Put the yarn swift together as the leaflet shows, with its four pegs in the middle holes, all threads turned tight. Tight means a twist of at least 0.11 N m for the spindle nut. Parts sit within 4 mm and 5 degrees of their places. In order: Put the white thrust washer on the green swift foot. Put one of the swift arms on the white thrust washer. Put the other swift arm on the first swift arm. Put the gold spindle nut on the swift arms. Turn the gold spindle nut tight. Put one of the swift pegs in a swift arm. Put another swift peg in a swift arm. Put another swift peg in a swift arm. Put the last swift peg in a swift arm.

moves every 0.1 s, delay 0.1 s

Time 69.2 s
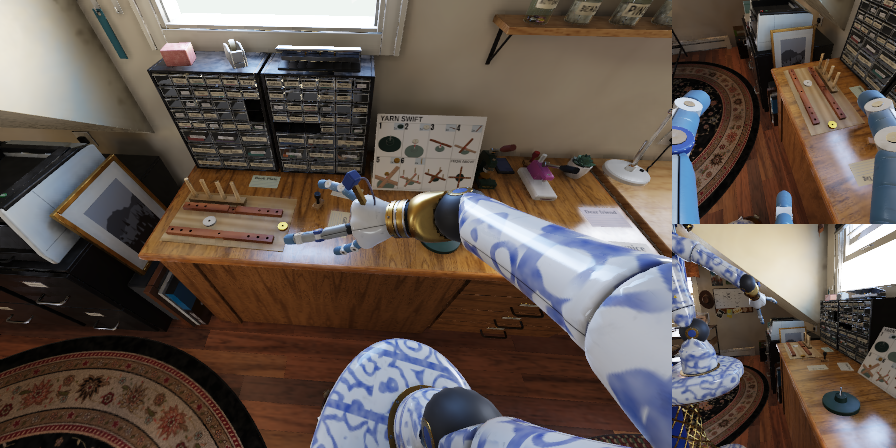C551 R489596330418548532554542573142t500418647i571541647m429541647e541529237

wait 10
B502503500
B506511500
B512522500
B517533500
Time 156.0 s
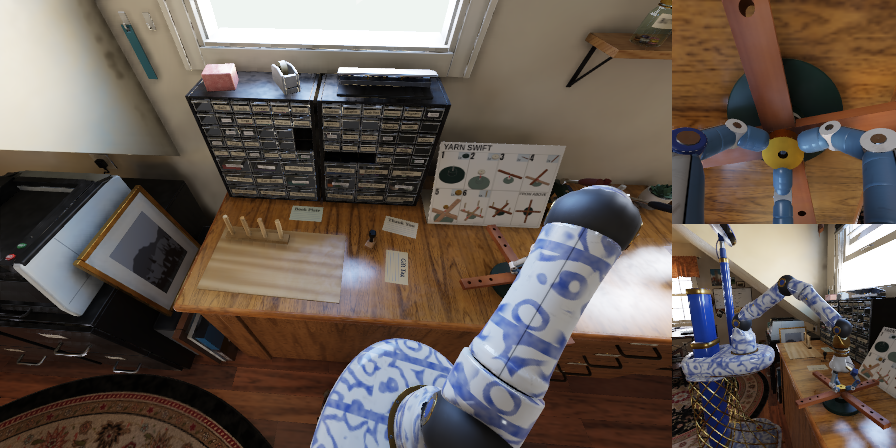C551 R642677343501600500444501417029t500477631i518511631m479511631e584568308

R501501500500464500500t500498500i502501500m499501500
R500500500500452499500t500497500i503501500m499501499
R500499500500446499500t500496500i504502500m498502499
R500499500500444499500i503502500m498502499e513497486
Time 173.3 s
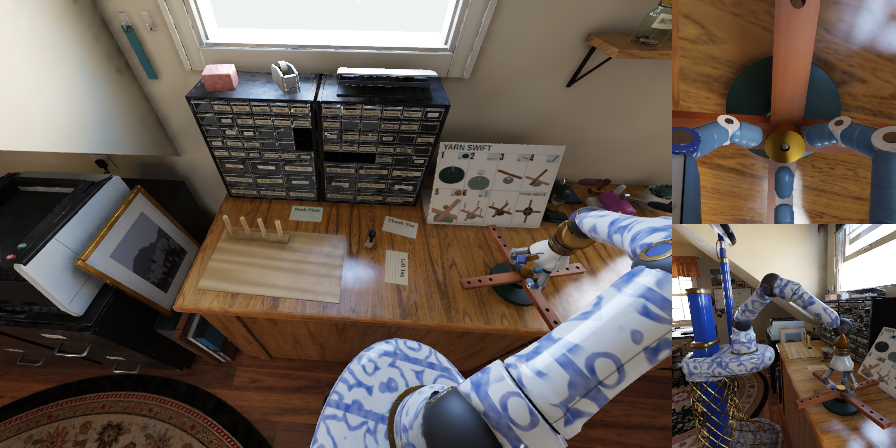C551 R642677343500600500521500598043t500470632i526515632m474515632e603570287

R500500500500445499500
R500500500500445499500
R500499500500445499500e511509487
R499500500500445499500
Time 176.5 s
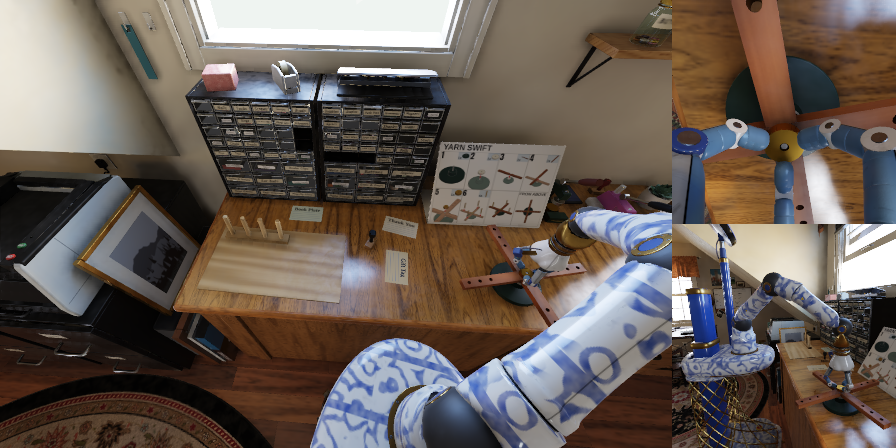C551 R642676343500600500562500578029t500477632i520510632m481511632e601569290

R501501500500555501500
R501502500500554501500
R501502500500554501500
R501502500500555501500
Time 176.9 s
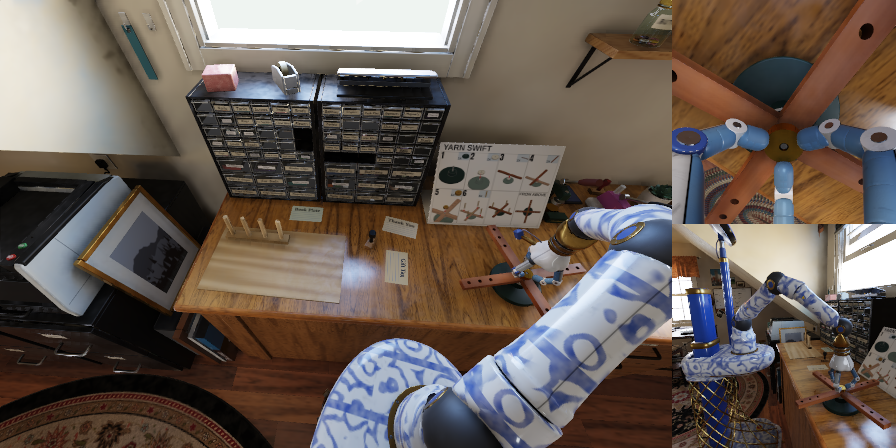C551 R642677343500600500598500520029t500477632i520510632m481511632e596567294

R501502500500555501500
R501502500500555501500
R501502500500555501500e492501510
R502502500500554501500
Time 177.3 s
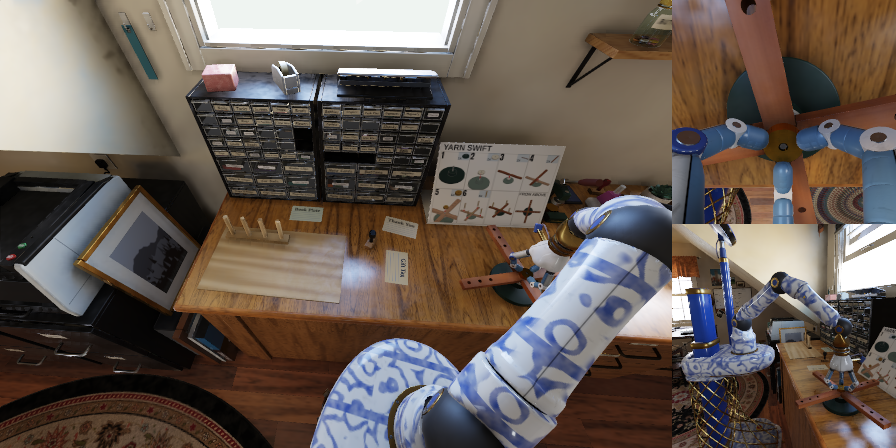C551 R642677343500600500576500435029t500476632i519510631m481510632e592567299

R502502500500554501500
R502502500500555501500
R502502500500555501500
R502502499500555501500t500507496i494496497
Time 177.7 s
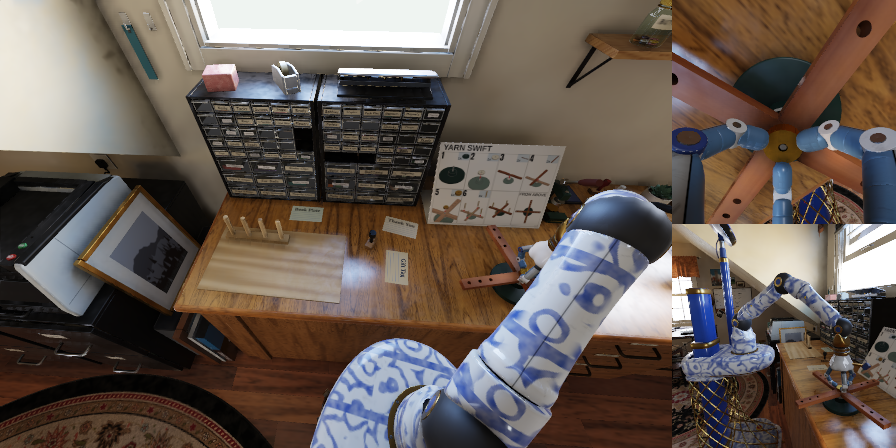C551 R642677343500600500507500400029t500477632i518510631m480510632e588567304

R502503499500551501500
R502503499500533500500
hold
hold
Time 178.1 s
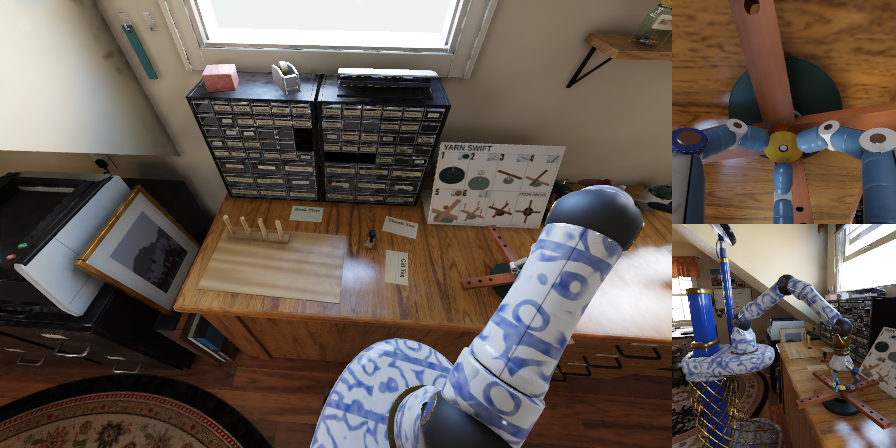C551 R642676344500600501446500416029t500477632i518511631m479511632e584568308

hold
R502503499499498500500t500503498i497498499m505497498
R502504499500495500500t500499500i499500500m501500500
R502504499500487500500i501500500m499500500
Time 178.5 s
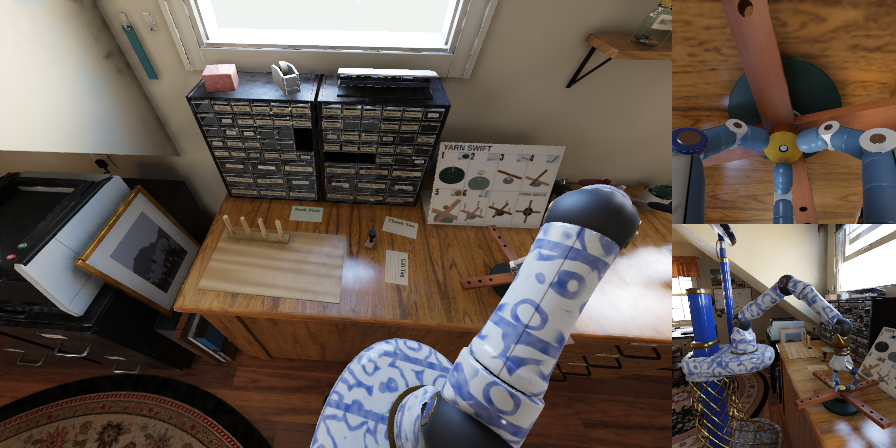C551 R642676344500600500443500418029t500477632i518511631m479511632e583568308

R501503499500477499500t500498500i502501500m499501500
R501503500500463499500t500497500i503501500m499502500
R500502499500450499500t500496500i503502500m499503501e513498487
R500501499499443499500t500495501i505503501m497504501
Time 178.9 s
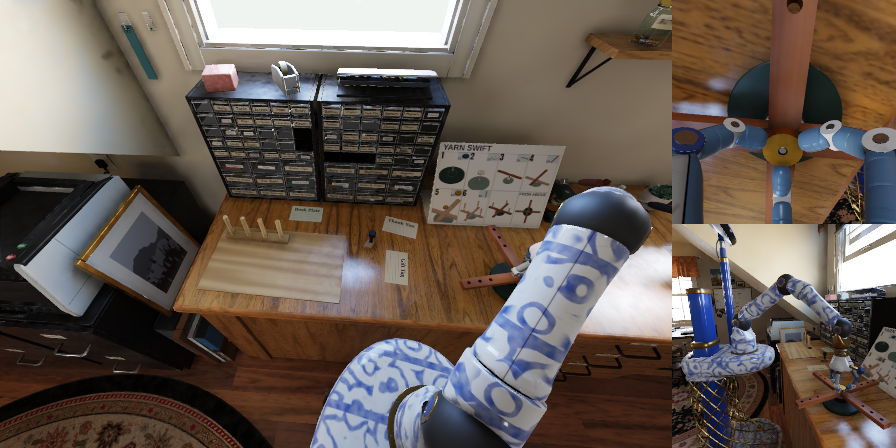C551 R642677343500600500479500402033t500475632i520512631m476512632e585568307

R500500500500443499500i505503501
R499500501500444499500i504502501
R500500500500444499500m499500500
R500499500500444499500
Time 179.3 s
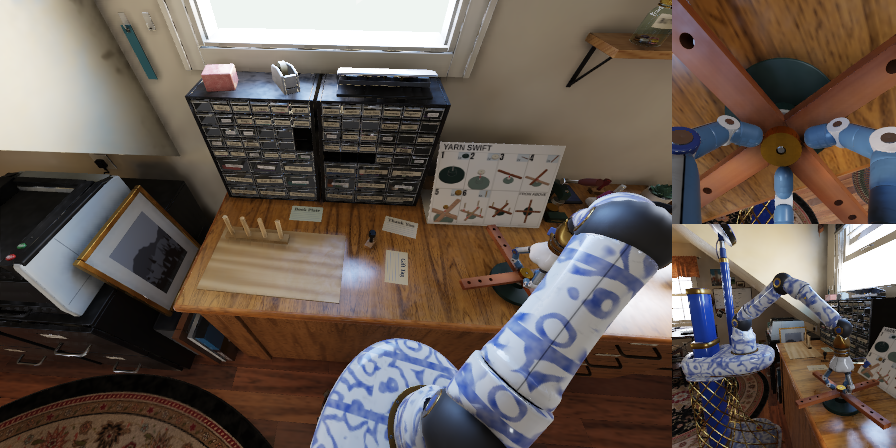C551 R642677343500600500558500419042t500470633i524515632m474515632e590567301

R500499500500444499500
R500499500500444499500e513501486
R500500500500444499500
R500500500500445499500
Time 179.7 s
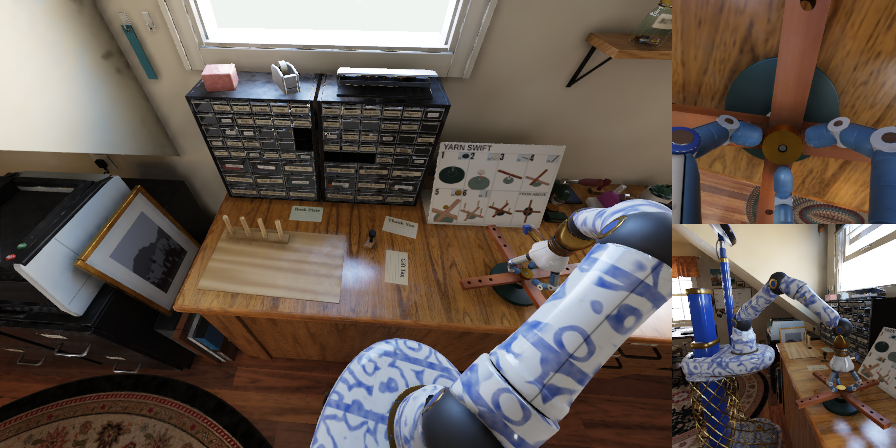C551 R642677343500600500599500487043t500470633i525515632m474514632e594567296

R499500500500445499500
R500500500500444499500
R500500500500444499500
R500499500500444499500
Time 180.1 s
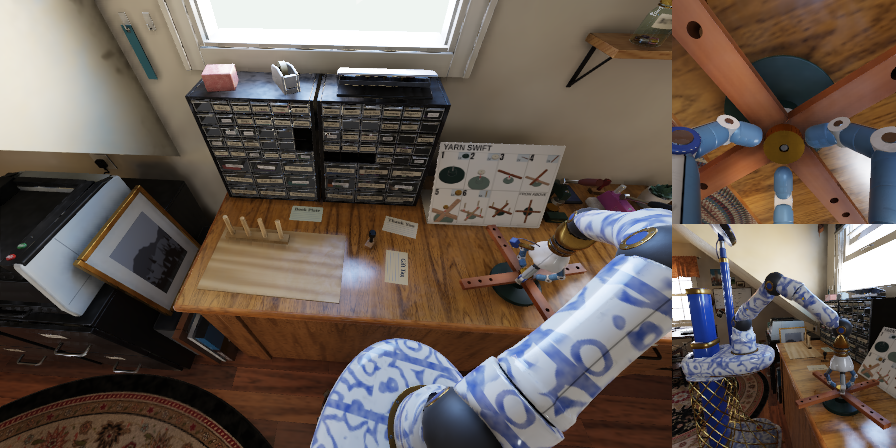C551 R642677343500600500577500564043t500470633i525515632m474514632e599568291

R499499500500444499500e512506487
R500500500500444499500
R500500500500445499500
R500499501500444499500
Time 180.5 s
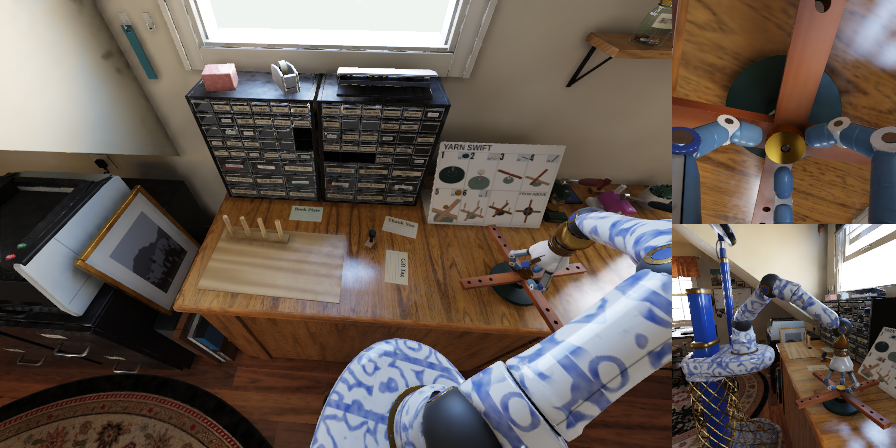C551 R642677343500600500506500600043t500470633i525515632m474514632e603570286

R500500500500444499500
R500500500500444499500
R499500500500444498500e511509489
R499500500500444498500
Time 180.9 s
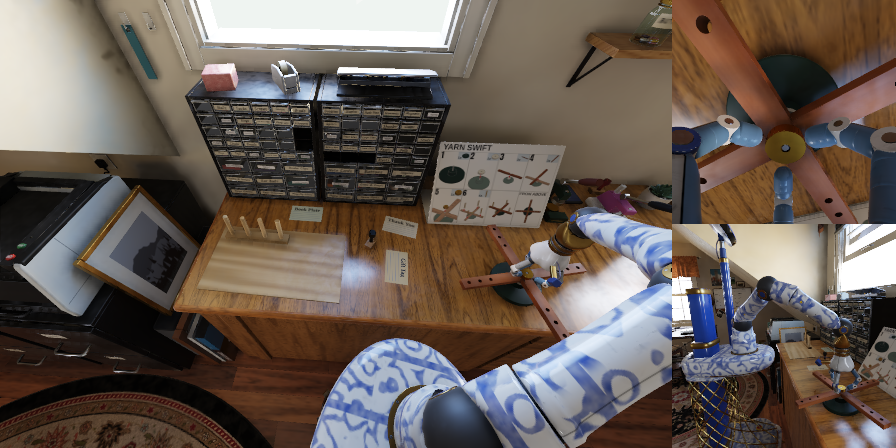C551 R642677343500600500431500573043t500470633i525515632m474514632e607573282

R500500499500445499500
R500500500500444499500
R500499500500448499500
R500499500500467499500
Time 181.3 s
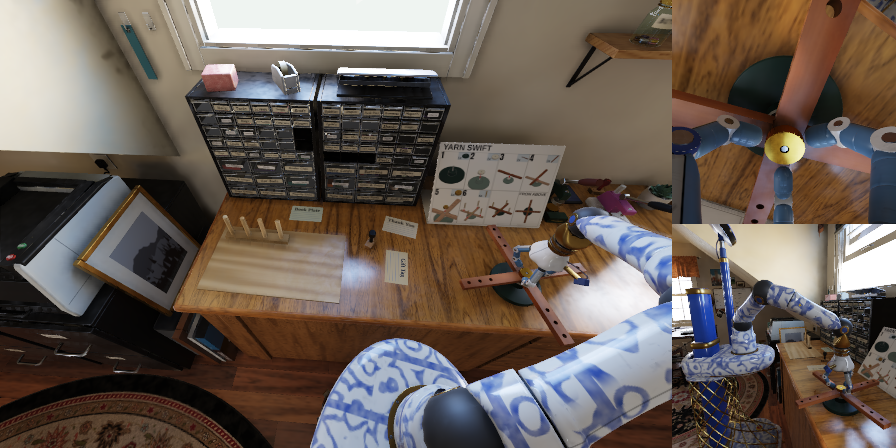C551 R642677343500600500400500510043t500470633i525515632m474514632e611577278

R500500500
R500500500500498500500
R500500500
hold
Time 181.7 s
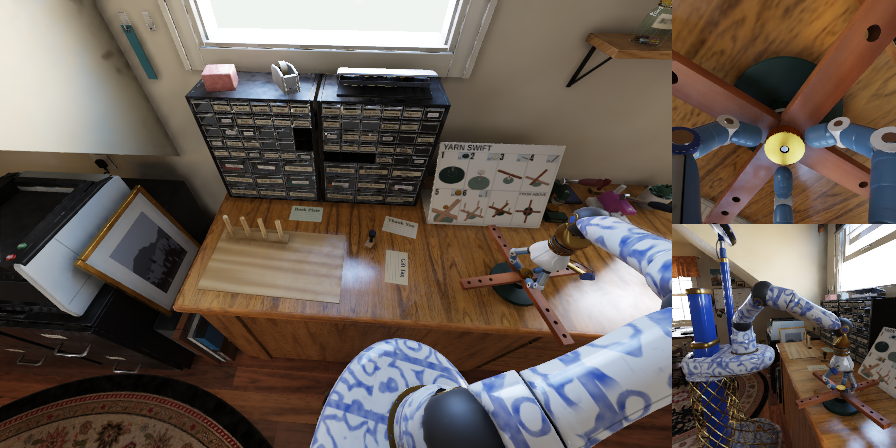C551 R642677343500600500402500480043t500470633i525515632m474514632e612578277

R500500500500501500500t500504500i498499500m503499500
R500500500500503500500t500506500i496498500m504498500
R500500500500507500500t500506500m504498500
R500500500500516500500t500504500i496498500m504498500
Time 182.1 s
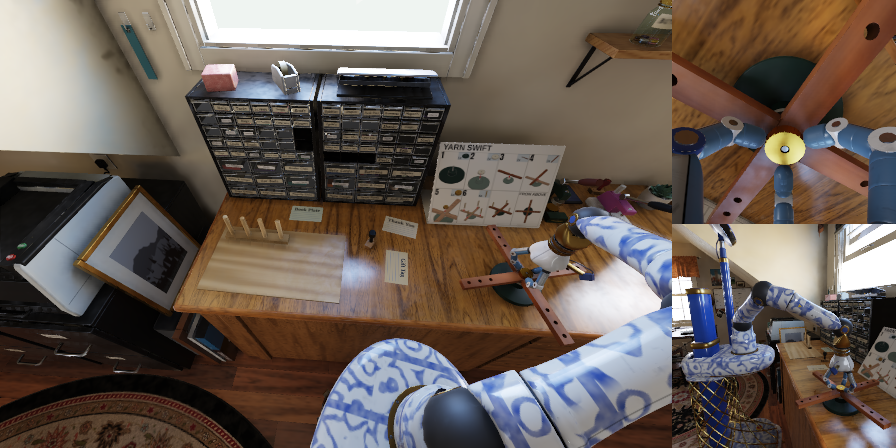C551 R642677343500600500401500483036t500475633i523514632m476513632e612578277

R500500500500525501500t500503500i496497500m504498500
R500499500500536501500t500503500m504498500e496495503
R500500500500545501500i501500500m502499500
R500500500500550501500t500500498i497499498m503498498
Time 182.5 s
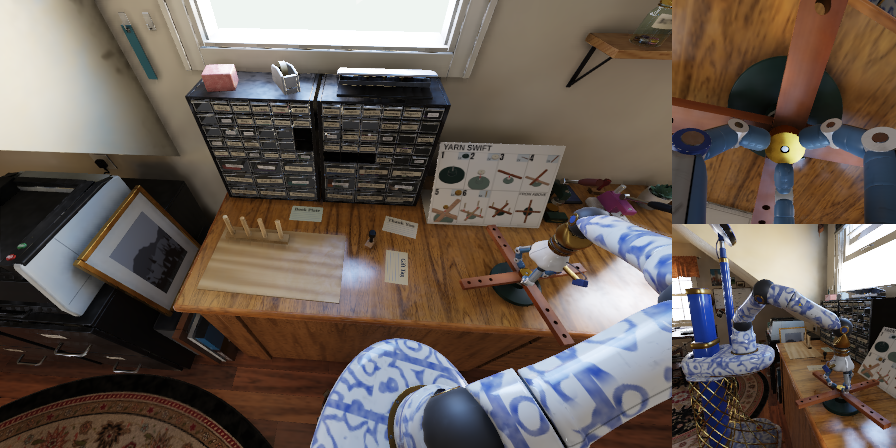C551 R642677343500600500403500525030t500478633i521511633m480512633e611577278

R500500500500550501500t500501498i494498497m505497497
R500500500500550501500t500502498i493497497
R500500500500550501500
R501501500500550501500i494498498e493495508
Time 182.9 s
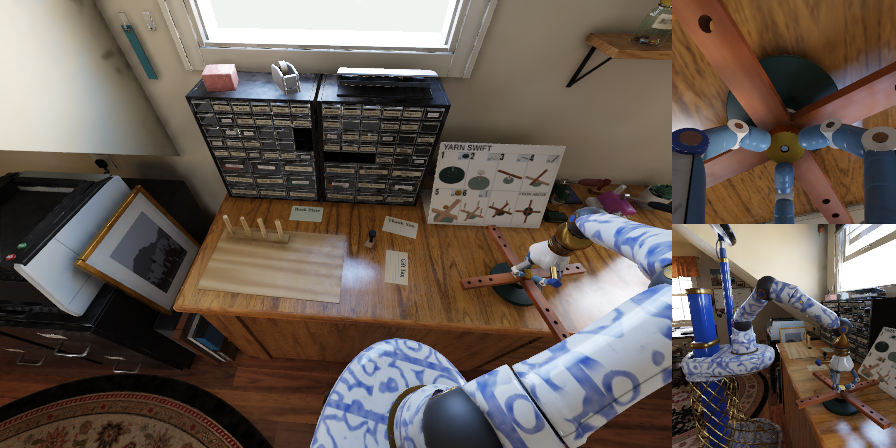C551 R642677343500600500438500578029t500478632i521511632m480511632e607573282

R501501500500550501500
R501501500500550501500m504497498
R501501500500550502500
R501501500500550502500i493499497
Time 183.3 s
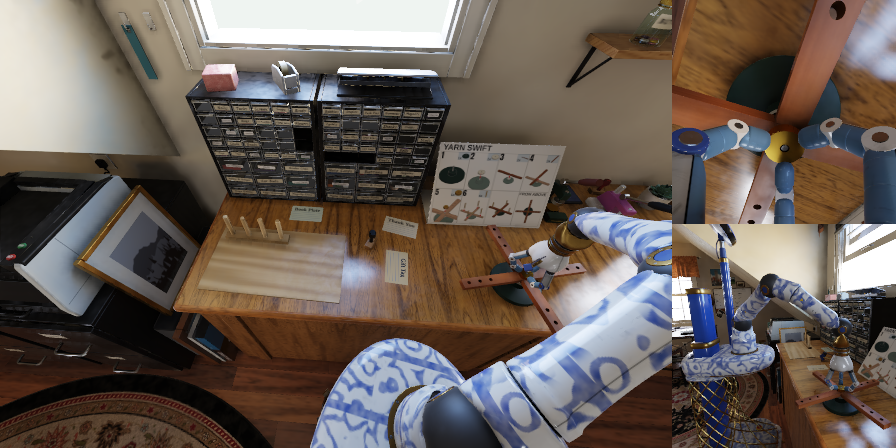C551 R642677343500600500515500599029t500478632i521510632m481511632e604570286

R501501500500550501500
R501501500499550501500e492497509
R501501500500548501500
R501501500500538501500t500504499i492497497m506497498
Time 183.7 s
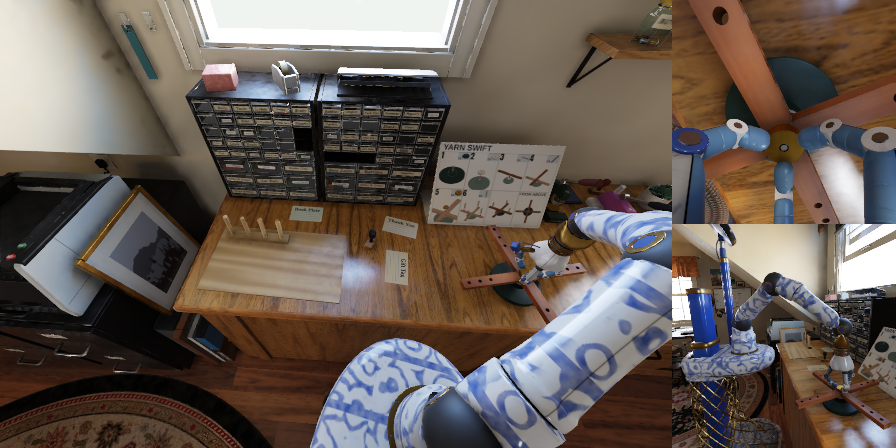C551 R642677343500600500577500564029t500477632i520511632m481511632e600569290

R501501500500527500500
R501501500500522500500t500505498i491496496m507496497
R501502499500520500500
R501502499500520501500t500507497i490496495m508496495
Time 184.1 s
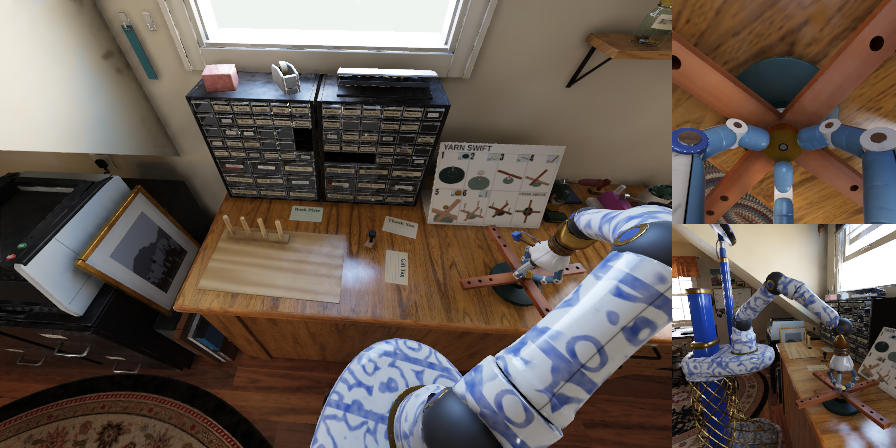C551 R642677344500600500596500527029t500477633i520510632m481510632e598568293

R501502500500520501500i489496494m509495495
R501502500499520501500t500508496i488495493m509495494
R500502500499520500500t500509496m510494494
R500502500500520500500t500509495i487494492m511494493
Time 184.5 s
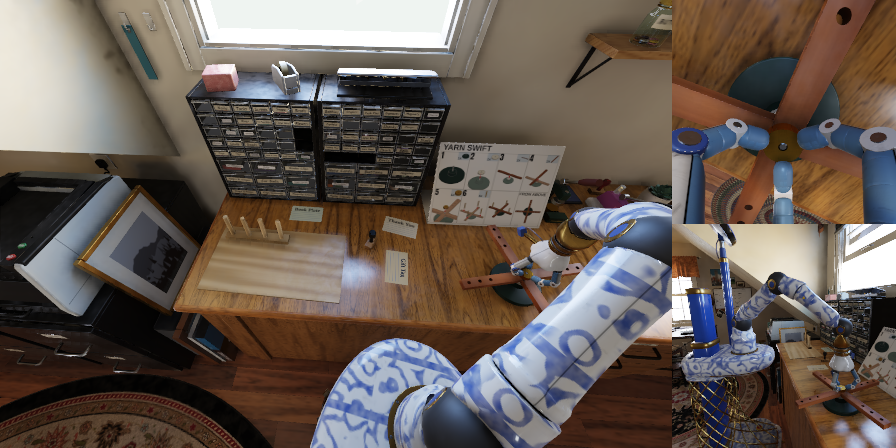C551 R642677343499600500600501498029t500477633i520510632m481510632e596568295

R501502500500520500500
R501502500500520501500t500510495i486494491m512493492
R501502500500520500500t500511495i485494491m513492492e499501502
R501502500500520500500i484494491m513491491
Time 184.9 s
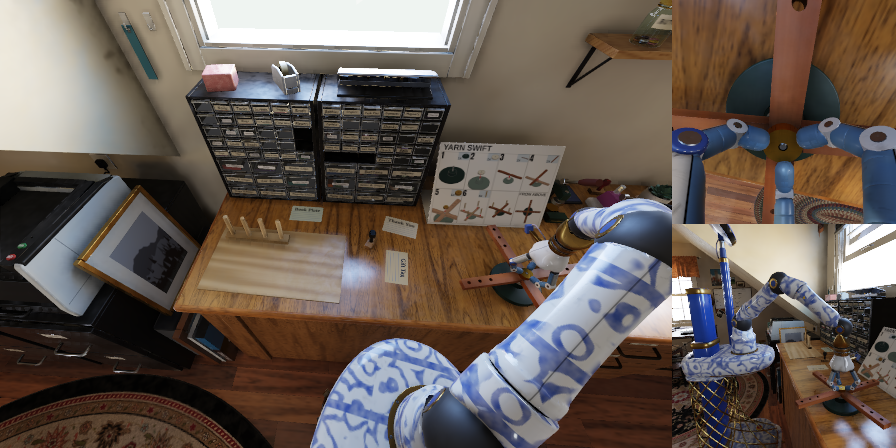C551 R642677343499600500595501469029t500477632i520509632m481511632e594567297

R501502500500520500500
R501502500500515500500
R501502500500510500500
R500500500500500500500i483495490m512489491
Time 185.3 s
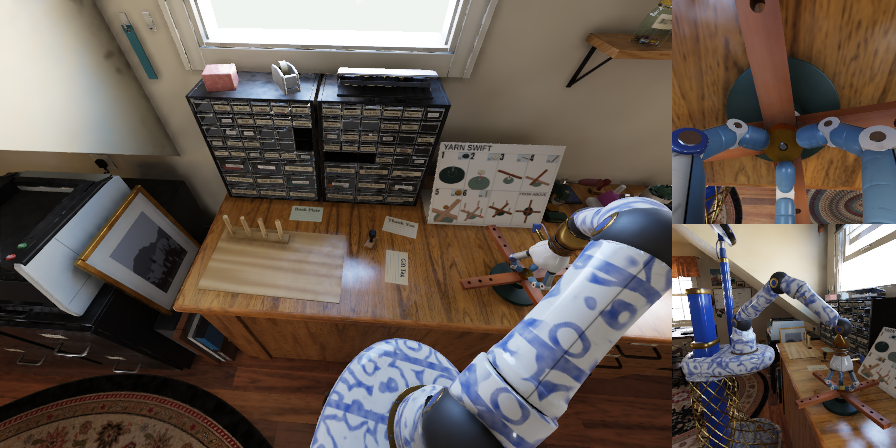C551 R642677343500600500585500447029t500477632i521508633m482512632e593567298

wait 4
Rt500510495i486495491m512490491
Rt500504498i493498497m505495497
Rt500499500i500500501m500500501
Ri501501500m499501500
Rt500498500i502501500m498501500
Rt500497500i503502500m497502500
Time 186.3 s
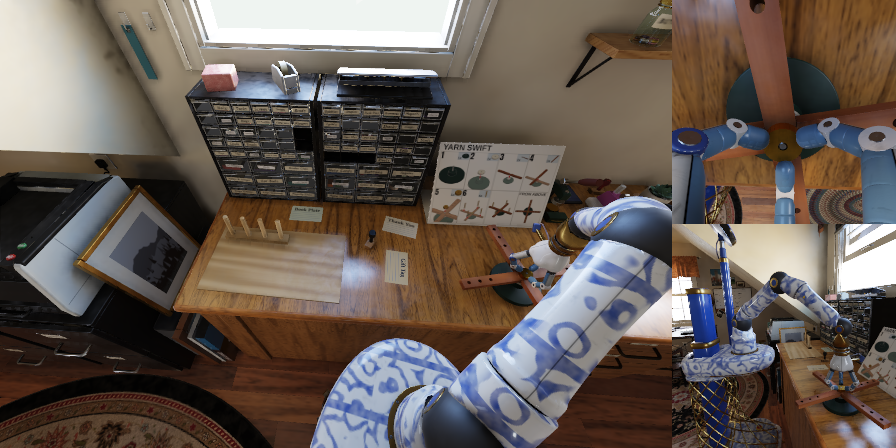C551 R642676343500600500585500448029t500477633i520509633m481512633e593566298

Rt500495500i504502500m496502500
Rt500494500i506505500m493503500
Rt500495500
Ri503504500
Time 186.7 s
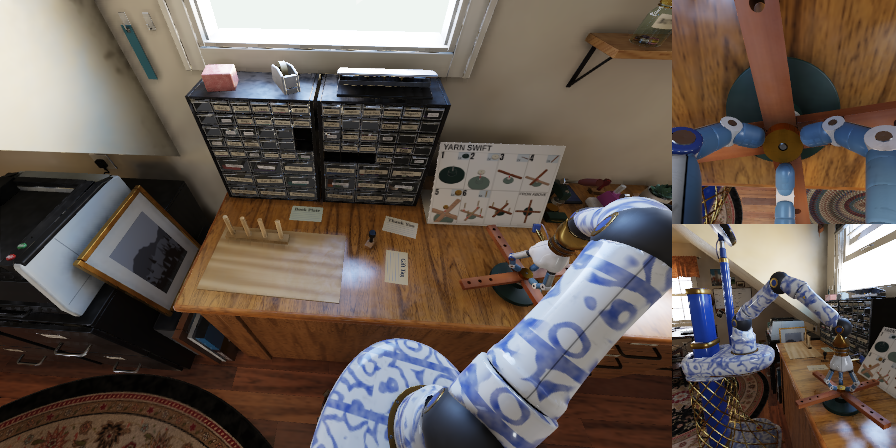C551 R642677343500600500585500448036t500473633i523511633m478514633e593567298

hold
R500498500
R500496500
R500491500
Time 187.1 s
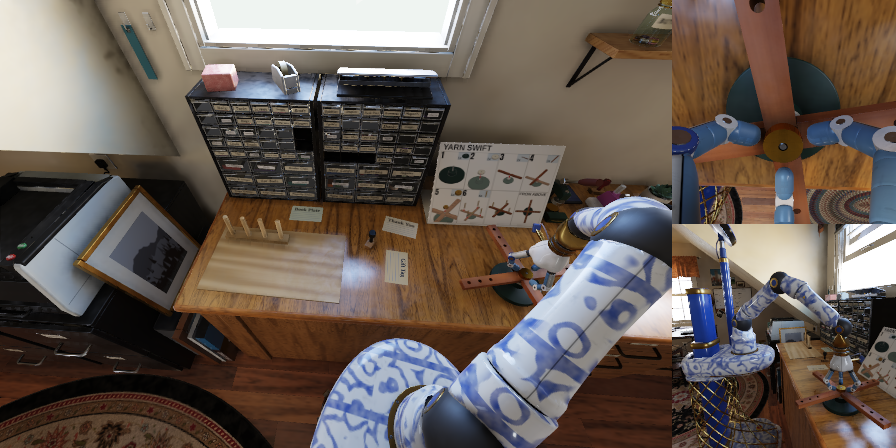C551 R642676343500600500585500448046t500469633i527515633m473516633e593566297

R500485500
R500482500
R500483500500499500500
R500488500500486500500
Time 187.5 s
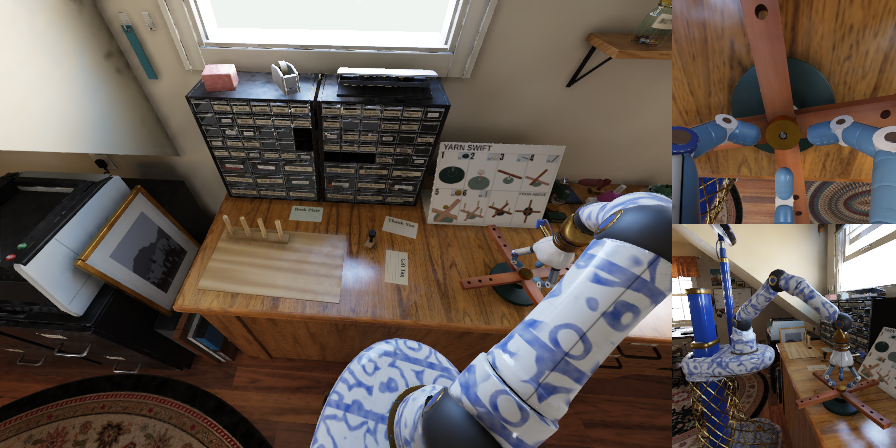C551 R642671343500600500585500448046t500469633i527515633m473516633e591564296

R500495500500468500500
R500498500500456499500
R500500500500454499500
R500500500500454499500
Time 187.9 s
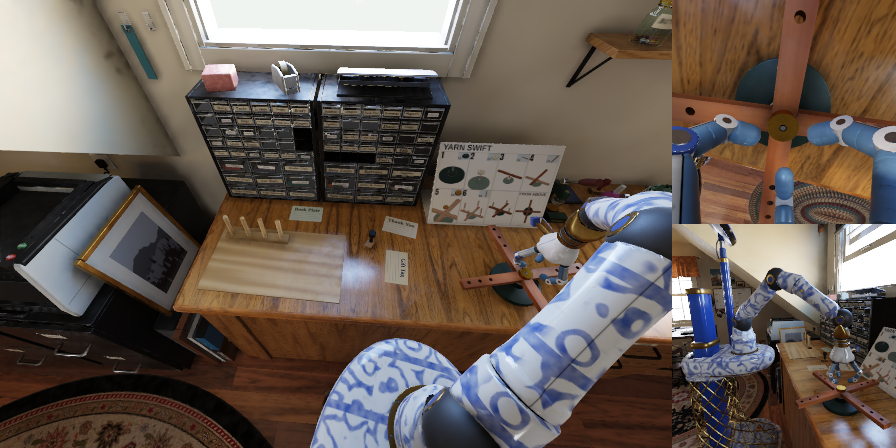C551 R642668343500600501597500476046t500469633i527515633m473516633e593562293

R500500500500454499500
R500499500500467499500
R500499500500485499500
hold
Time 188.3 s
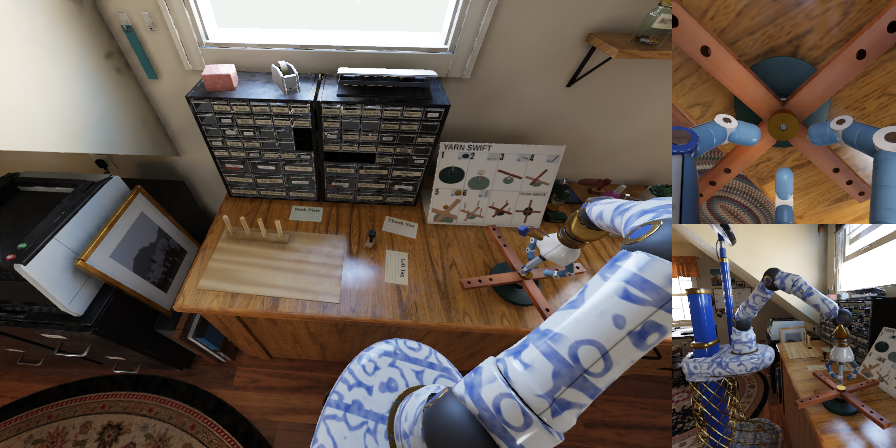C551 R642668343500600501591500541046t500469633i527515633m473516633e595563290

hold
R490495501501498501500t500503500i496498500m504498500
R478488503503494502500t500504500i495497500m505497500e495487490
R466481505505490503500
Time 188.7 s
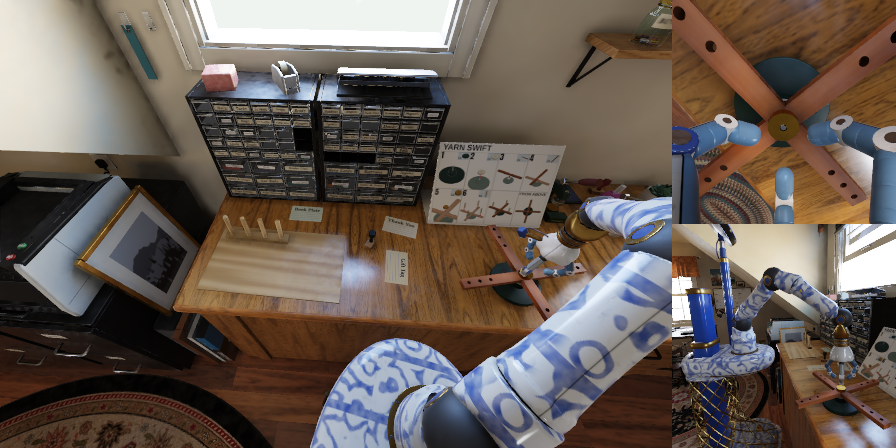C551 R640667344500600501588500548045t500469633i527515633m473516633e595562290

R458478507506487504500t500506500i495497500m505497500
R452479508507486504500t500506500i495497500m505497500
R449481509508486504500i495497500m505497500
R448484509508486503500t500503500i495497500m505497500
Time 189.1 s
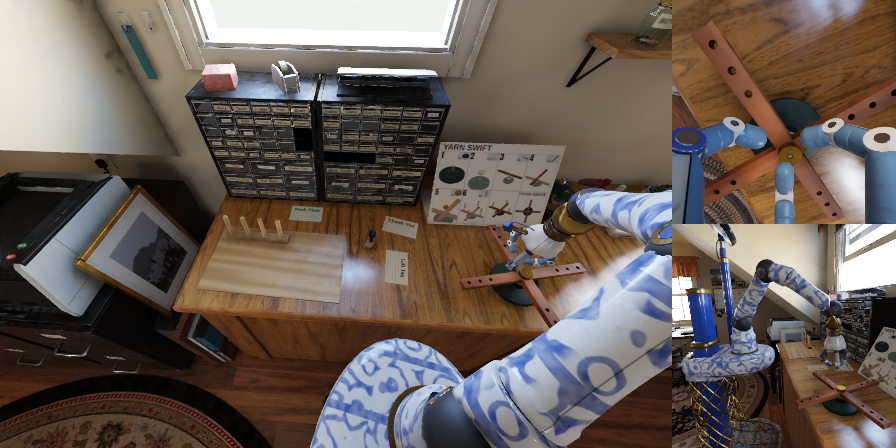C551 R624659347495599509579498562032t500476633i521512633m480512633e589553283

R447487509508486503500t500503500i495497500m505497500
R447490509507486503500t500503500i495497500m505497500
R447492509507487503500t500504500i495497500m505497500
R445495510508487502500t500504500i495497500m505497500e490491492
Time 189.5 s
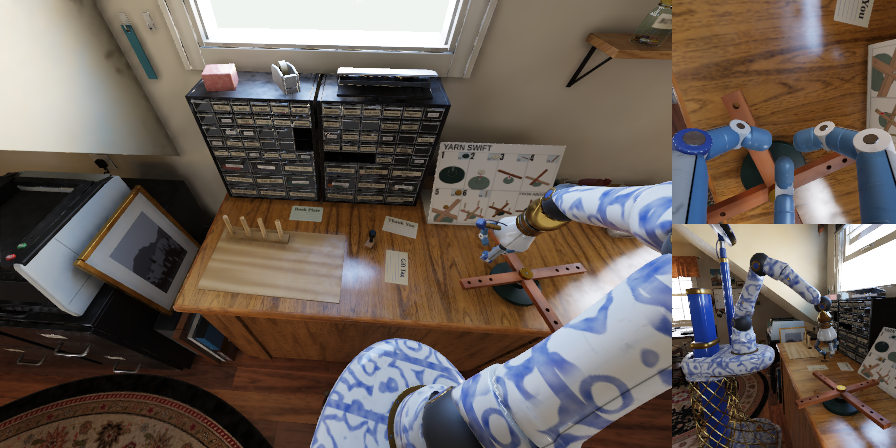C551 R602653352489598519565493576020t500480633i515508633m485509633e582545279

R446496509508488502500t500505499i495497499m505497499
R446498509508488502500t500505499i495497499m505497499
R446499510509488501500t500505500i495497500m505497500
R445500510509488501500t500504500i496498500m504497500
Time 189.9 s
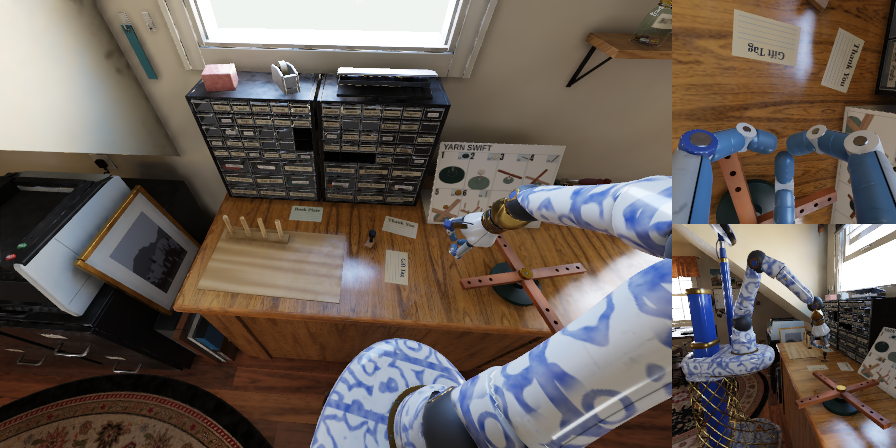C551 R579651356483595527550484585008t500485632i509505633m491506633e577541277

R446500509509487501500t500504500i496498500m504497500
R446500509510487501500t500505500
R446500510510488500500t500505500
R446500510510488500500t500505500
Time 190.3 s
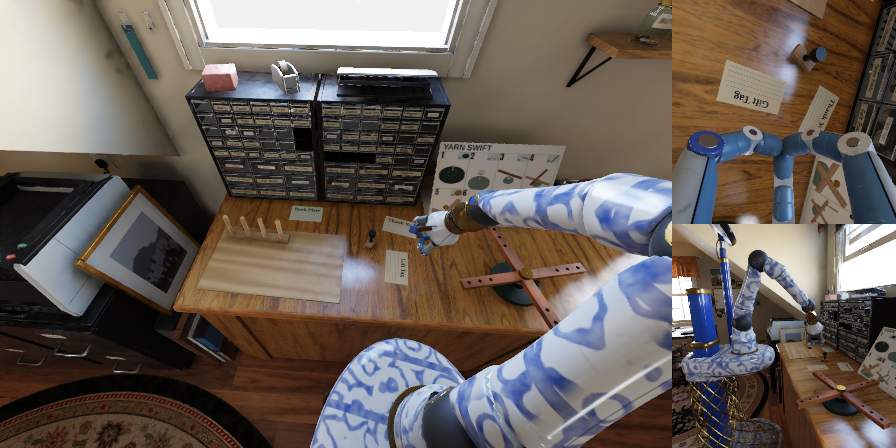C551 R556652361477590536534473590000t500490633i507503634m493503634e574540278

R445500510510488499500t500501499i496499498m504498498
R446501509511488499500t500502498i494497496m506497496
R446501509511489499500t500502498
R446502509511489499500t500503498
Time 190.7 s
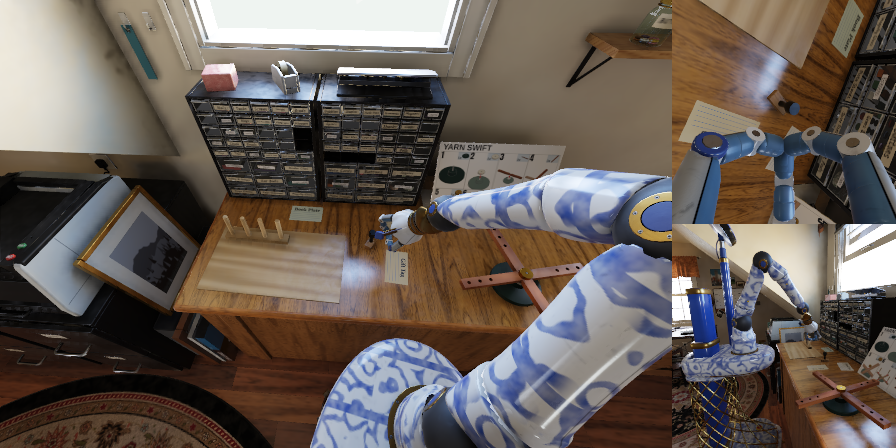C551 R533652366471585544517459590000t500491633i507503634m494503634e568540284

R446502510511489498500
R446503510511489498500
R446503510512490498500
R446504509512490498500
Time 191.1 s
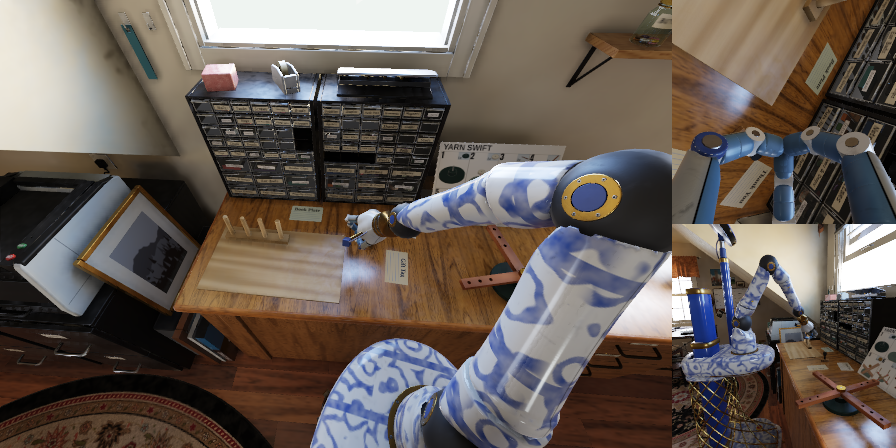C551 R510653370466579552502445584000t500492633i507503634m494503634e558541292

R446505509512490497500
R447506510512491496500
R446506510512491496500
R446507510512491496500
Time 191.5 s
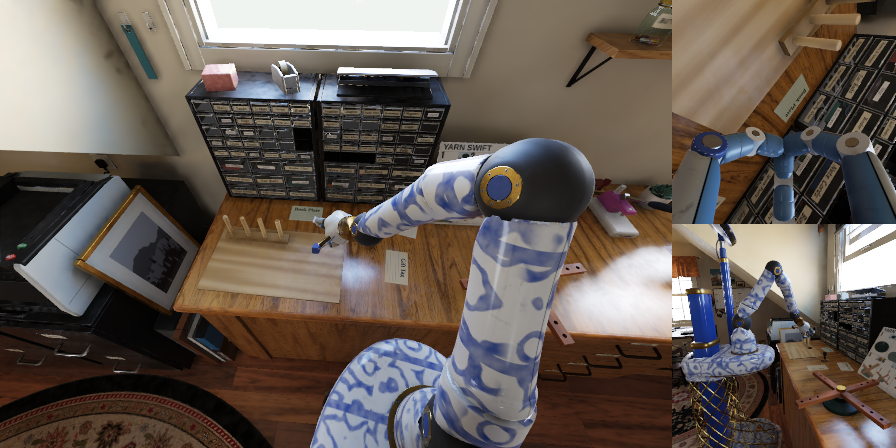C551 R487655375461571559487432573000t500492633i507503634m494503634e542544301

R448507510513492496500
R450507510512493496500
R453507509511493496500
R463505507509495497500
